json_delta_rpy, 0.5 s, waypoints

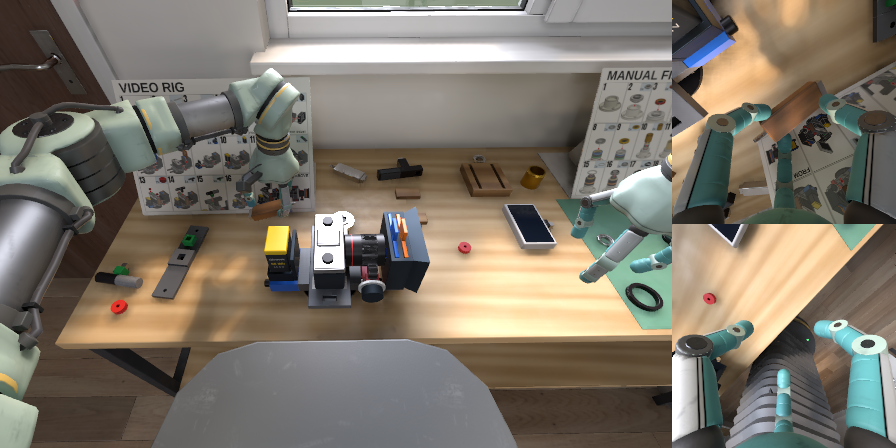R 355 -398 191, -1 0 -100, -98 -17 1, 78, tips 0 -47 147, 41 23 147, -41 24 146. L 582 120 80, 0 11 -99, -1 99 11, 53, tips 0 52 147, 23 -12 147, -22 -12 147. Base. Head -1 49. Camera 103 -3 567, 65 -1 -76, -2 -100 0

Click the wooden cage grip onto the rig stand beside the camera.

{"right": {"position": {"x": 0.2, "y": -0.7, "z": -0.4}, "rotation": {"roll": -0.1, "pitch": 0.0, "yaw": 0.3}, "index": {"index_x": 0.8, "index_y": 0.1, "index_z": 0.4}, "middle": {"middle_x": 0.1, "middle_y": 0.2, "middle_z": 0.5}}, "left": {"position": {"x": 0.4, "y": 20.0, "z": 40.0}, "rotation": {"roll": -6.2, "pitch": 0.2, "yaw": 0.0}, "grip": 0.27, "thumb": {"thumb_x": 0.0, "thumb_y": 0.3, "thumb_z": -0.4}, "index": {"index_x": -11.1, "index_y": 1.8, "index_z": -3.3}, "middle": {"middle_x": 12.2, "middle_y": 1.8, "middle_z": -3.8}}, "base": {"forward": 0.2, "left": -0.2, "turn_left": 0.0}}
